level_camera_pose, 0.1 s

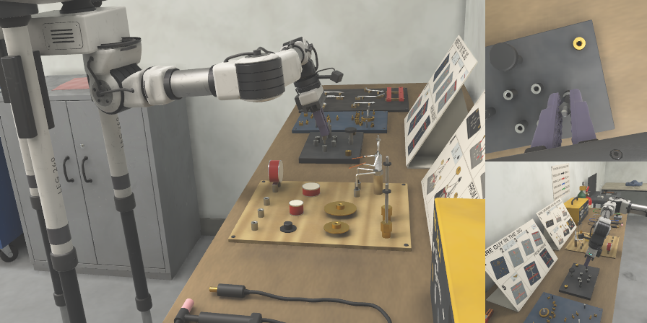R 186 453 1437, 29 95 -8, -25 -1 -97, 11. Base. Camera 521, -3 34 94, 100 8 0
R546613609529595492475499403011 B500500500

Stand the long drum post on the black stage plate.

R546615609528595492475499403000
